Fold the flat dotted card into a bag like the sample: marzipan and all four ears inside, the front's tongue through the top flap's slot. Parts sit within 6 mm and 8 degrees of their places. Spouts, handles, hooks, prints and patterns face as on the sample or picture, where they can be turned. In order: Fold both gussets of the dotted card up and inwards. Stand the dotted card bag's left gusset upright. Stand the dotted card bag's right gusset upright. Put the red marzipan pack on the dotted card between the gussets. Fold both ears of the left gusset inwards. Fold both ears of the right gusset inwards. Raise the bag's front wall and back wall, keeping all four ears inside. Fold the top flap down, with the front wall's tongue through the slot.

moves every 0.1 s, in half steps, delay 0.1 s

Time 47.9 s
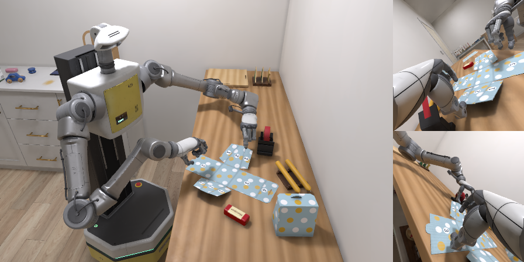C533 R500690492543587525575450544038t513513628i516588629m507547580r489544571e397702425 L551688505495587450508550586038t513486628i516412629m507453580r489456572e520676629

L506498511
hold
L499498503
hold
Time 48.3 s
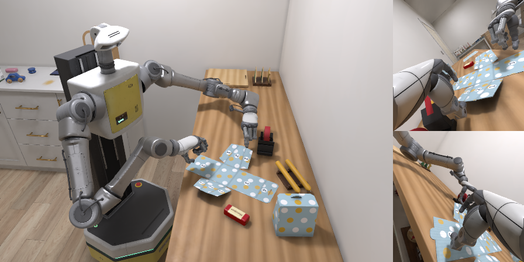C533 R500690494542587525575450545038t513513628i516588629m507547580r489544571e398702426 L552688507495587450508550586038t513486628i516412629m507453580r489456572e520676629

hold
Le505486502
Le513456512
Le519432516
Le518430515
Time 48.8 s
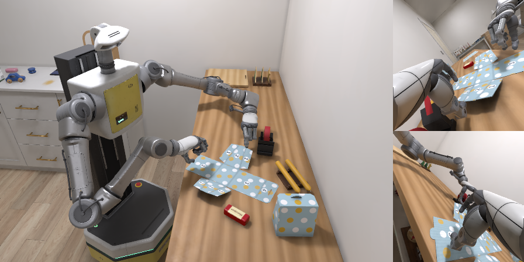C533 R500690494542587525575450545038t513513628i516588629m507547580r489544571e398702426 L552688507495587450508550586038t513486628i516412629m507453580r489456572e522667632

Le516434509
Le512446504
hold
hold
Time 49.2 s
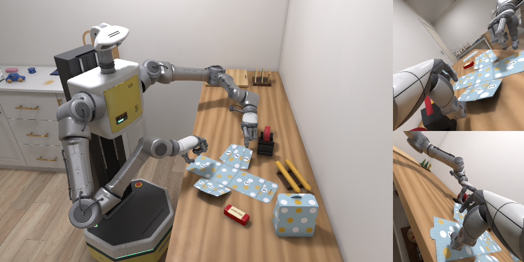C533 R500690494542587525575450545038t513513628i516588629m507547580r489544571e397702426 L552688507495587450508550586038t513486628i516412629m507453580r489456572e525656634

hold
hold
R498502501 L495504504
R499508503 L494510507
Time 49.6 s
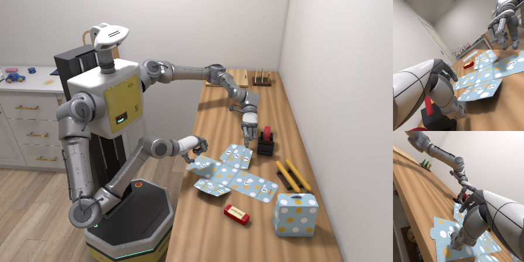C533 R500690494542587525574450545038t513513628i516588629m507547580r489544571e397702426 L552688507495587450508550586038t513486628i516412629m507453580r489456572e525656634

R500518506502502499500 L490516508500498500500
R503524508 L488520507
R503526508500504500500 L487518500
R503526508 L489508493
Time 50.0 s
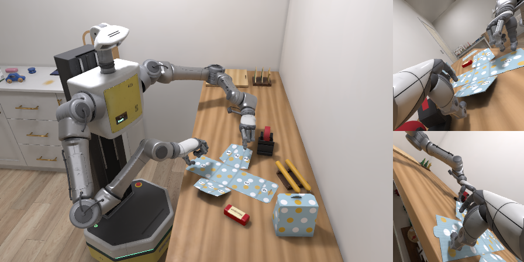C533 R501694495543587526575450543038t513513628i516588629m507547580r489544571e396705428 L550692509496587450507550586038t513486628i516412629m507453580r489456572e523658636

R502520506 L484496480e508494486
R501510504499502498500 L478482470
R498506501 L476460464
L473442463
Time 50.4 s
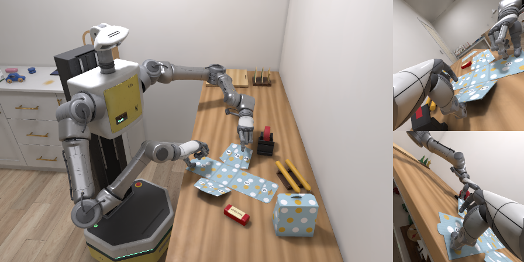C533 R501698496544587524576450542036t513515627i516588629m507547580r489544571e396708431 L546689503496587450507550586038t513486628i516412629m507453580r489456572e525655633

Rt499497501 L471438457
L467444452
Rt499496501 L463454446
L459466441
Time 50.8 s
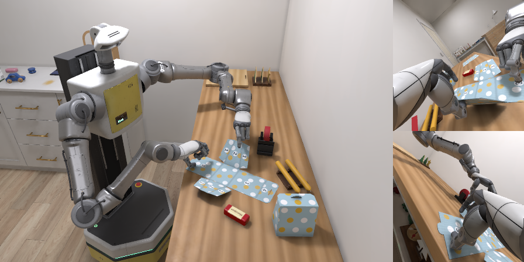C533 R501698496544587524576450542036t513515627i516588629m507547580r489544571e396708431 L541678494496587451507550587038t513486628i516412629m507453580r489456572e528652627

Rt499495501 L457486435499498498500
L457504435499494498500
L461524440498490501500
Rt499494501 L465540445498486501500
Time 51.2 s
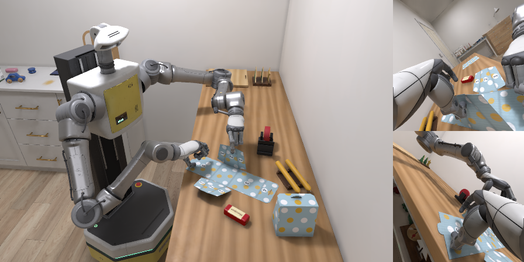C533 R501698496544587524576450542036t513515627i516588629m507547580r489544571e396708431 L532676480497587451505549587038t513486628i516412629m507453580r489456572e530656615

L473554455497484499500
Rt499493501 L479560465499486498500
L486554480499488498500
L495542491499490498500
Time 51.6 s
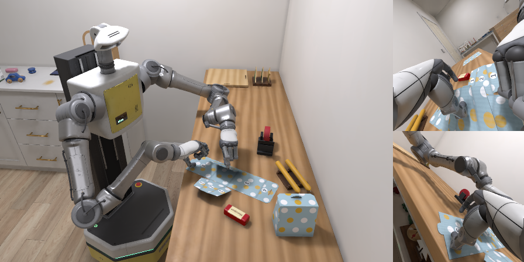C533 R501698496544587524576450542036t513515627i516588629m507547580r489544571e396708431 L527688471502587451496549587038t513486628i516412629m507453580r489456572e526674605

Rt498492501 L499528498
L498516501500496500500
L498506501
hold
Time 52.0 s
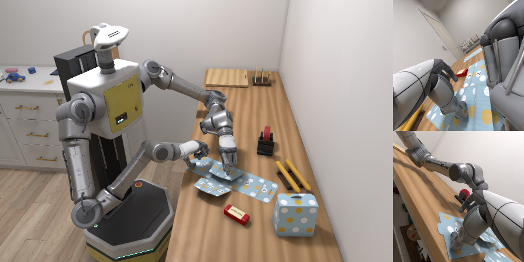C533 R501698496544587524576450542037t513515627i516588629m507547580r489544571e396708431 L527694470505587451492550586037t513486628i516412629m507453580r489456572e522683603

hold
Lt500501499
hold
Lt500502500
hold
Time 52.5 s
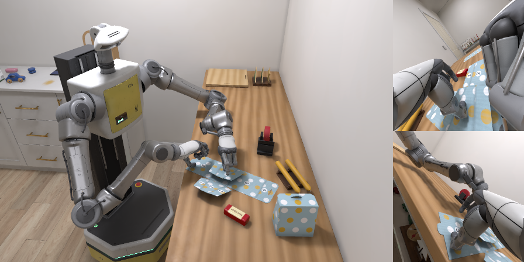C533 R501698496544587524576450542037t513515627i516588629m507547580r489544571e396708431 L527694470505587451492550587037t513486627i516412629m507453580r489456572e522683603

Rt498492500
hold
L498496501
L499484503500504500500
Rt499492500 L500468506500508500500
L506446517498512501500
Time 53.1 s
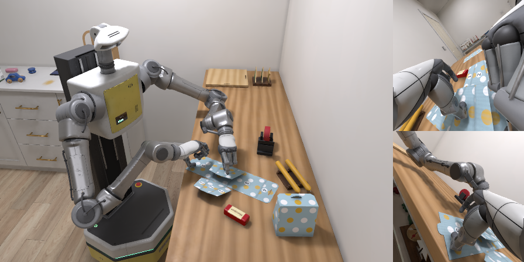C533 R501698496544587524576450542037t513514627i516588629m507547580r489544571e396708431 L527692471504587451494550587039t513487628i516412629m507453580r489456572e523681603

L515430529498514501500t500499500
L525432544500516500500
Rt498491500 L530444557502516499500
L538462569500512500500
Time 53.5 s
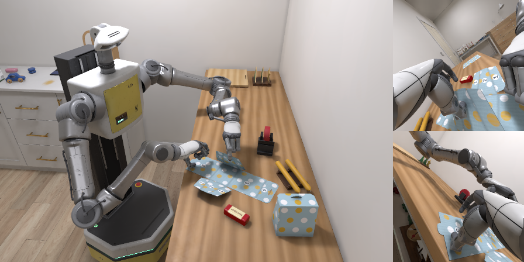C533 R501698496544587524575450542038t513514626i516588629m507547580r489544571e396708431 L531679478499587450503550587038t513486628i516412629m507453580r489456572e529665610

L541478570500508500500
Rt498491500 L527490545
L510496515
hold
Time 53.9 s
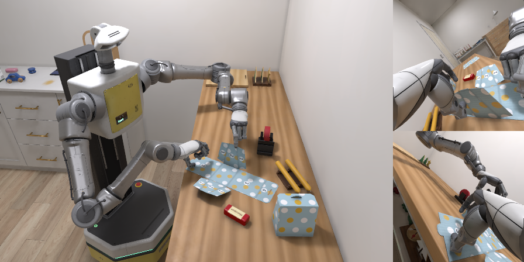C533 R501698497544587524575450542040t513512626i516588629m507547580r489544571e396708431 L538675490496586450507550586038t513486628i516412629m507453580r489456572e530650622

L497498499
hold
hold
L497500499
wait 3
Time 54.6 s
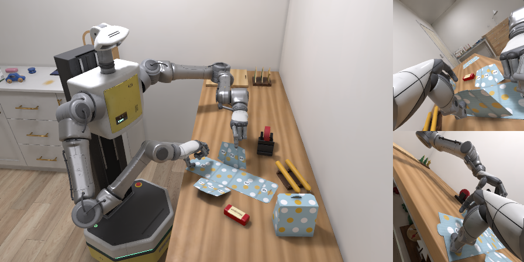C533 R501698497544587524576450542040t513512626i516588629m507547580r489544571e396708431 L538675489496587450507550586038t513486628i516412629m507453580r489456572e530650623

R497490499 L488494513
R496472495 L474492527
R490452480 L451490540
R485440459t500505501 L429492545
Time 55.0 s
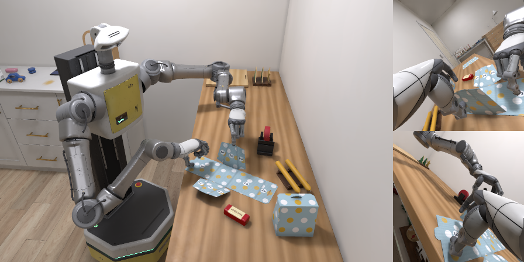C533 R501692494544587524576450542047t512504626i516588629m507547580r489544571e397705428 L533674494497587450507550586038t513486628i516412629m507453580r489456572e528650628

R479452437t501508502 L411500537
R475468422t501507501e450446446 L404512523
R474478414e437446451 L408526504
R476480413t500502500e436440453 L416542491
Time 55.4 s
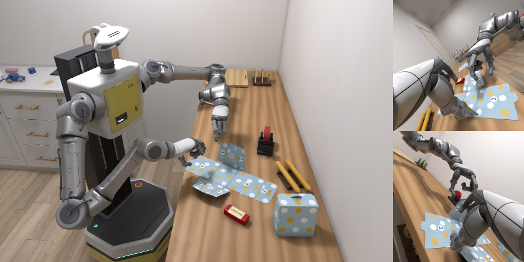C533 R496685479544587524575450542039t513512627i516589629m507547580r489544571e387694417 L514676500497587450507550586038t513486628i516412629m507453580r489456572e524660633

R485482414e444438457 L428556478
R496486414e456440463 L441564473
R516494417e479450473 L457562477
R533502422e502462482 L471554485
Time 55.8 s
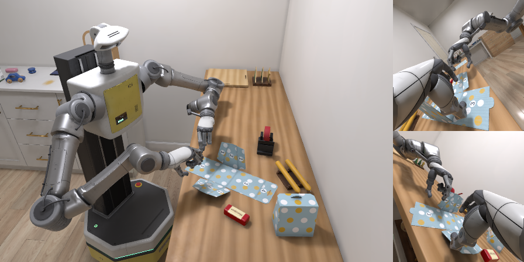C533 R495682462544586525575450542038t513513628i516589629m507547580r489544571e379684410 L502687495496587450507550586038t513486628i516412629m507453580r489456572e521675627

R543506426 L485546493
R545506430 L495538498
R536504446 L499526503
R523502464 L499516503
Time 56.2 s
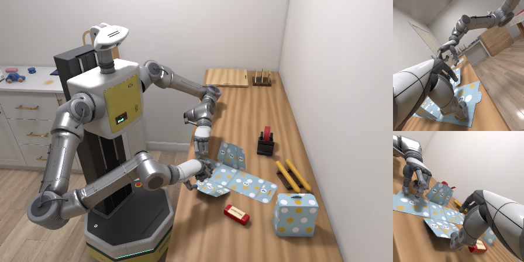C533 R504683446544586525575450542038t513514628i516589629m507547580r489544571e380676407 L499697494496587450507550586038t513486628i516412629m507453580r489456572e517685625

R511500483 L499508503
hold
Lt500503501
Lt499504501
R499500503
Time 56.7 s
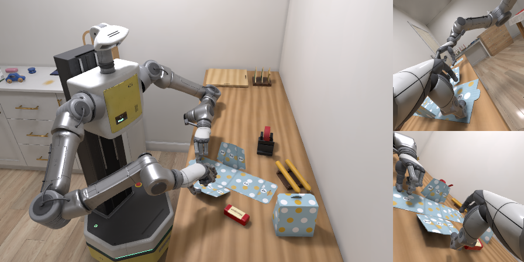C533 R506684443544587525575450542038t513514628i516589629m507547580r489544571e383675406 L500698494497587451508550587036t514484627i516412629m507453580r489456572e516685625

R501510502 Lt499505501
R504522500
R508536505
R514540514 Lt499506501
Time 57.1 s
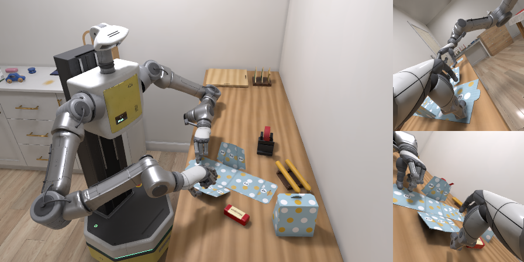C533 R508689443544587524576450542038t513514628i516589629m507547580r489544571e383678408 L500698494497587451508549587036t513485627i516412629m507453580r489456572e516685625

R518520525 Lt499506502
R521490533
R522460537 Lt499507501
R523444538 Lt499507501
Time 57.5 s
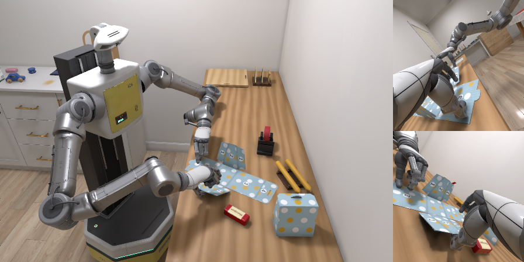C533 R512688449544587524576450542038t513513628i516589629m507547580r489544571e389680409 L499698494497587451508549587036t513485628i516412629m507453580r489456572e516685625

R527440545 Lt499508501
R531446550500498500500
R534456558
R537468561500502500500
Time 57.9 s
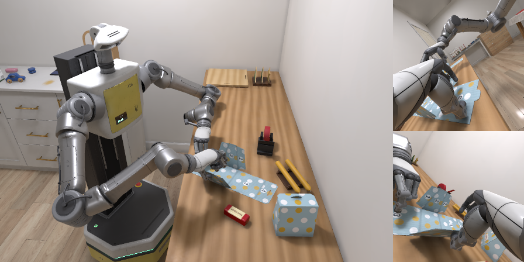C533 R519677460543587525575450543038t513513628i516589629m507547580r489544571e401678411 L499698494497587451508549587036t513485628i516412629m507453580r489456572e516685625

R539488565500504500500 L498506501t499508500
R540506562499506498500
R537526559499510498500
R533540554499512498500
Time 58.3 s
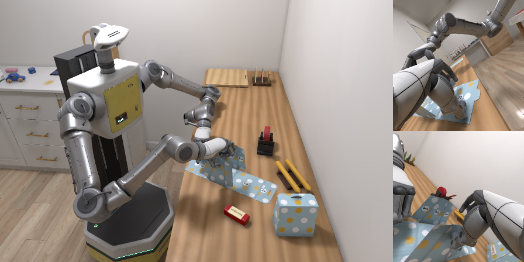C533 R528678473544587522578451539038t513513628i516589629m507547580r489544571e414684418 L499698494497587451508550587037t513485627i516412629m507453580r489456572e516685625

R527554545500514500500
R521560533500514500500 Lt499508500
R513552519499512498500
R505540509499510498500
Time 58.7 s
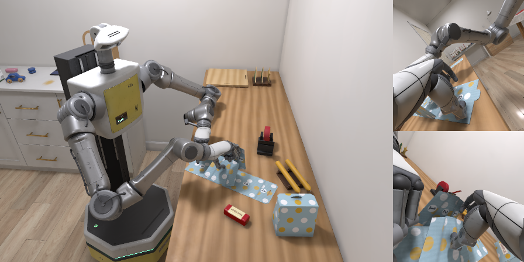C533 R533689480546587519581451532038t513513628i516589629m507547580r489544571e418693427 L499698494497587450508550586037t513485627i516412629m507453580r489456572e516685625

R501526502
R498514501500504500500 Lt499508500
R498506501 Lt499509500
Rt500499500
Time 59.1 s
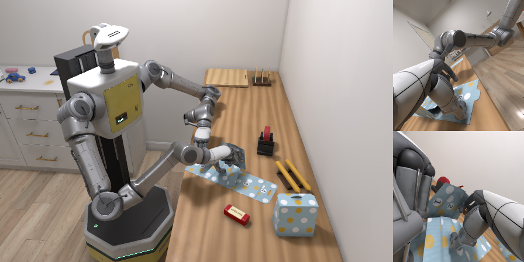C533 R533694480547587517582450529037t513514627i516589629m507547580r489544571e417699431 L499698494497587450508550586038t513486626i516412629m507453580r489456572e516686625

Lt499509500
hold
Lt499509499
hold
Rt499498501
hold
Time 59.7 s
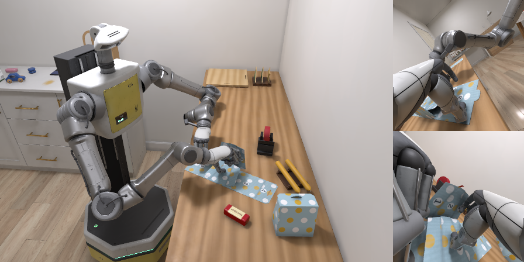C533 R533694480547587517582451529037t513514627i516589629m507547580r489544571e417699432 L499698494497587450508550586040t513489625i516412629m507453580r489456572e516686625

Rt499497501 Lt499508501
R498498501
R498486501499496498500
R497470497499492498500
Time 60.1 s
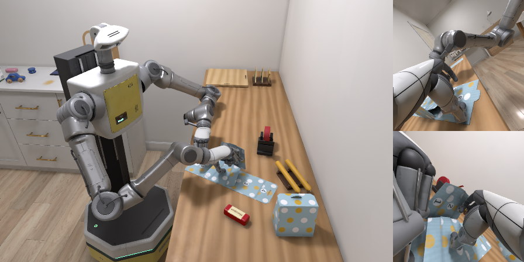C533 R533694480547587517582451529037t513514628i516589629m507547580r489544571e417699431 L499698494497587450508550586040t513489625i516412629m507453580r489456572e516686625

R489446487502488499500
R478428474502486499500t500501499
R468432459500484500500
R461444446500484500500e466436442
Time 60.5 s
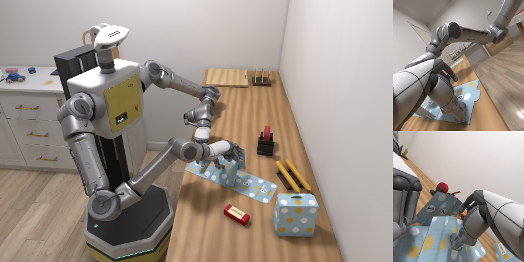C533 R530682476546586521578450536039t513512628i516589629m507547580r489544571e415686420 L499698494496587450507550586040t513489625i516412629m507453580r489456572e516686625

R455462436500488500500
R453478432501492502500
R469490456
Lt499507500
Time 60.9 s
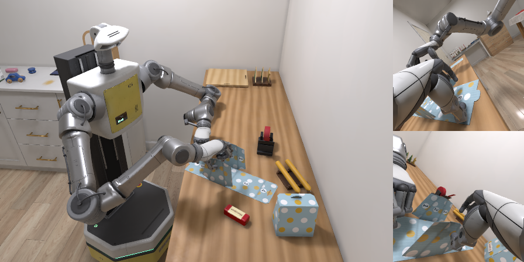C533 R521675463544587524576450542039t513513627i516589629m507547580r489544571e404678411 L499698494497587451508550587041t513489625i516412629m507453580r489456572e516686625

R500500500500500500500
hold
hold
hold
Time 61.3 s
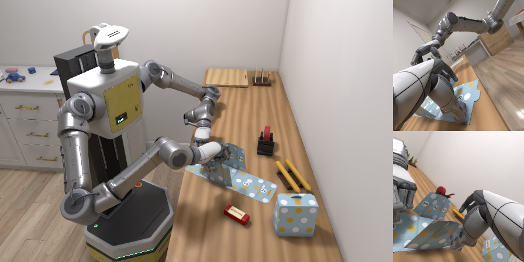C533 R520675462543587525576450542039t513513627i516589629m507547580r489544571e404678411 L499698494497587451507550587041t513489625i516412629m507453580r489456572e516686625

hold
Le512476504
Le524452506
Le525446505
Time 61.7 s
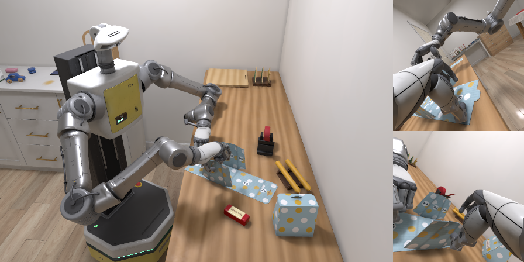C533 R520675462543587525576450542039t513513627i516589629m507547580r489544571e404678411 L499698494497587451508549587041t513489625i516412629m507453580r489456572e517683625

Le524448502
hold
hold
hold
